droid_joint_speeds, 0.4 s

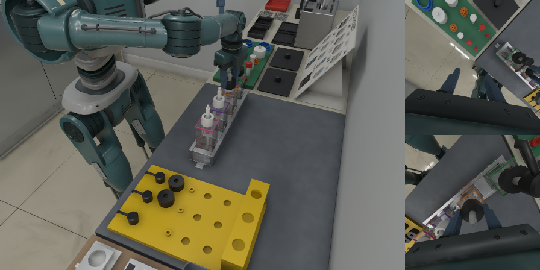R joints 88 -17 -106 72 -87 75 114, 369 168 166, 0 0 -100, 44 90 0, 46. L joints 108 109 -90 135 -83 106 -126, 238 418 316, 1 1 -100, 47 -89 0, 56. Torso joints 470. Base. Camera 629 -689 740, -28 68 -68, 92 39 0

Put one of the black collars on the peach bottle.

[0.01, -0.01, -0.01, -0.02, 0.03, 0.00, 1.26, 0.44, 0.00, 0.00, 0.00, 0.00, 0.00, 0.00, 0.00, 0.49, 0.000, 0.000, 0.000, 0.000]
